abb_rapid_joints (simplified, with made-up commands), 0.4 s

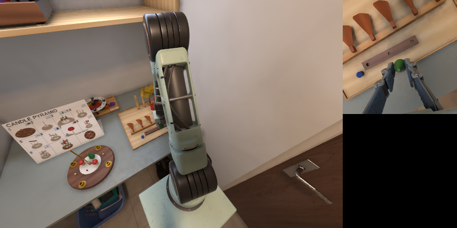R joints 14 34 0 130 15 1 -15, 450 -110 112, 25 -6 -97, -26 -96 0, 26. Torso joints 434. Base. Camera -13 93 789, 57 -35 -74, -53 -85 0
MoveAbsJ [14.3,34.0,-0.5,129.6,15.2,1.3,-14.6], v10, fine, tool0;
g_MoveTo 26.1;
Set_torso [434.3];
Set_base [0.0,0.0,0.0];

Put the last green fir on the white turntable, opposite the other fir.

MoveAbsJ [-9.1,32.8,-8.3,132.5,23.1,0.6,-5.1], v300, fine, tool0;
g_MoveTo 22.4;
Set_base [-0.1,0.1,0.0];
